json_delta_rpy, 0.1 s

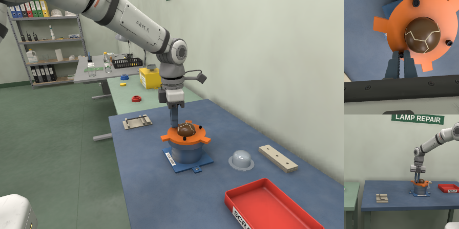R 594 240 114, -1 0 -100, -21 -98 0, 8. Camera 385 -311 419, 31 85 -42, 93 -36 -4

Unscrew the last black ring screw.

{"arm": {"position": {"x": 0.1, "y": 0.1, "z": 0.5}, "rotation": {"roll": 0.0, "pitch": -0.1, "yaw": 1.9}, "grip": 0.00}}
